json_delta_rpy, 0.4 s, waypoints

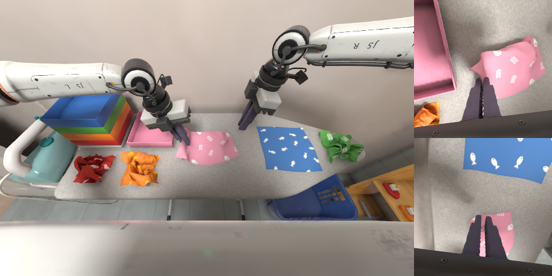R 466 -128 966, 0 18 -98, -100 -1 0, 9. L 419 78 927, 0 -26 -97, 0 -97 26, 3. Base. Head 0 55. Camera 142 0 1345, 57 0 -82, 0 -100 0

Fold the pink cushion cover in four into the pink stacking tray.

{"right": {"position": {"x": 16.0, "y": 37.4, "z": -12.2}, "rotation": {"roll": -3.7, "pitch": -0.2, "yaw": 0.1}, "grip": 0.33}, "left": {"position": {"x": 0.1, "y": 0.1, "z": 0.0}, "rotation": {"roll": -0.1, "pitch": 0.0, "yaw": -0.1}, "grip": 0.01}, "base": {"forward": -0.1, "left": 0.1, "turn_left": 0.0}, "head": {"pan": -0.1, "tilt": -0.1}}
